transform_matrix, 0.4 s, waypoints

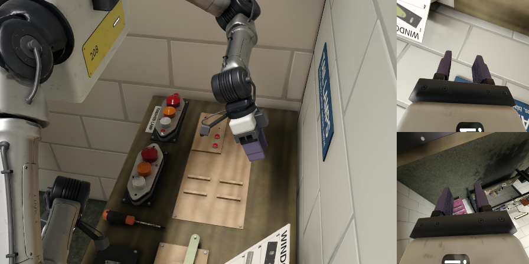R -3 -283 186, -29 -32 -90, 7 -95 31, 44. L 425 -1 322, 45 -28 -85, 8 96 -28, 44. Camera 423 -656 1010, -15 70 -70, 98 20 -1
right matrix: 0.953 0.070 -0.294 -0.003 -0.028 -0.949 -0.315 -0.283 -0.300 0.309 -0.902 0.186; gripper: 0.044
left matrix: -0.891 0.079 0.447 0.425 -0.058 0.957 -0.284 -0.001 -0.450 -0.279 -0.848 0.322; gripper: 0.044

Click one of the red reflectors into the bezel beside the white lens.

right matrix: 0.953 0.070 -0.294 -0.003 -0.028 -0.949 -0.315 -0.283 -0.301 0.308 -0.903 0.186
left matrix: -0.870 -0.344 0.353 0.423 -0.444 0.859 -0.255 0.046 -0.215 -0.379 -0.900 0.266
